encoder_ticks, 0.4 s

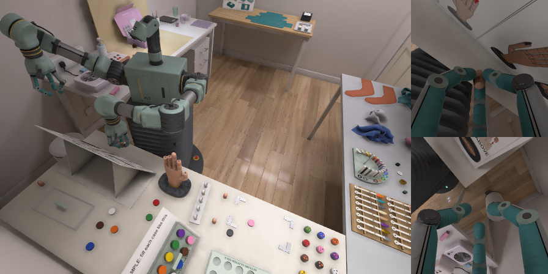R joints 158 59 -119 109 -102 140 -104, 324 -339 321, -1 0 -100, 15 -99 0, 27, tips 0 -22 147, 19 10 146, -19 11 146. L joints 103 0 -93 105 -110 101 41, 361 -91 82, 0 0 -100, 84 -54 0, 13, tips 0 14 146, 13 -7 146, -13 -7 146. Torso joints 216. Base. Camera 932 369 844, -68 -7 -73, -16 98 6
3845,2715,691,3293,883,3635,867,27,0,-22,147,19,10,146,-19,11,146,3221,2049,993,3247,799,3197,2509,13,0,14,146,13,-7,146,-13,-7,146,216,0,0,2048

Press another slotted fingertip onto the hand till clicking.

3846,2716,690,3293,882,3636,865,28,0,-22,147,19,11,146,-19,11,146,3288,2222,1034,3282,840,3287,2697,1,0,6,142,3,-1,141,-3,-2,141,216,0,0,2048
